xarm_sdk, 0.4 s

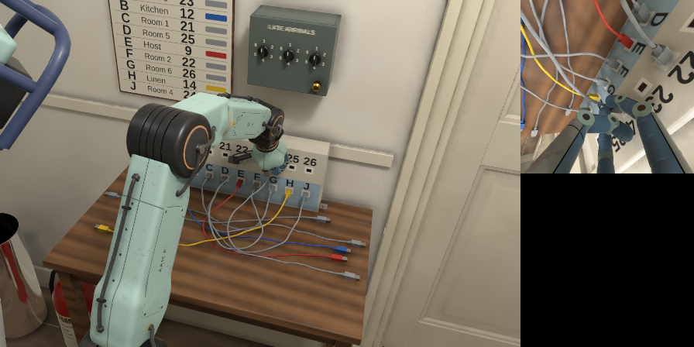R 598 -106 142, 48 -3 -87, 87 -1 48, 15, tips 0 25 110, 10 0 146, -10 2 146. Base. Camera -409 -289 843, 80 17 -57, 24 -97 6
arm.set_servo_cartesian([598.4, -106.2, 142.1, 151.0, 1.2, 89.0])
arm.set_gripper_position(87)
arm.move_thumb(0.0, 25.3, 109.6)
arm.move_index(10.0, -0.2, 145.7)
arm.move_middle(-10.5, 1.5, 146.0)
base.move(0.0, 0.0, 0.0)

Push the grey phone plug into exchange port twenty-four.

arm.set_servo_cartesian([607.2, -105.9, 144.1, 150.6, 1.2, 89.0])
arm.set_gripper_position(118)
arm.move_thumb(0.0, 25.2, 108.0)
arm.move_index(10.4, 13.4, 148.8)
arm.move_middle(-3.8, 11.3, 145.9)
